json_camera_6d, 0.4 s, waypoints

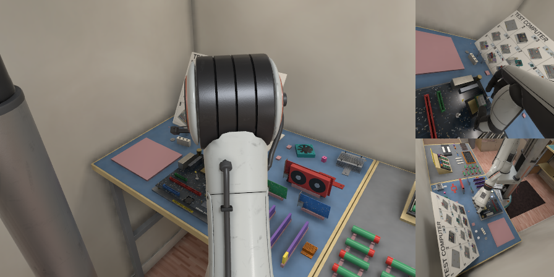R 16 80 1012, 4 83 56, 2 -56 83, 28, tips 23 32 154, 23 101 156, 9 62 106, -14 57 94, -30 56 85. Base. Camera 667, -4 -83 -56
{"arm": {"position": [0.016, 0.080, 1.012], "rotation": [-0.999, 0.021, 0.041, 0.023, -0.557, 0.830], "gripper": 0.028, "thumb": [0.023, 0.032, 0.154], "index": [0.023, 0.101, 0.156], "middle": [0.009, 0.062, 0.106], "ring": [-0.014, 0.057, 0.094], "little": [-0.030, 0.056, 0.085]}, "base": [0.000, 0.000, 0.000]}

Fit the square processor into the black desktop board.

{"arm": {"position": [0.014, 0.092, 1.020], "rotation": [-0.999, 0.007, 0.047, 0.035, -0.558, 0.829], "gripper": 0.029, "thumb": [0.023, 0.032, 0.154], "index": [0.023, 0.101, 0.156], "middle": [0.009, 0.062, 0.105], "ring": [-0.014, 0.057, 0.093], "little": [-0.030, 0.056, 0.084]}, "base": [0.000, 0.000, 0.000]}
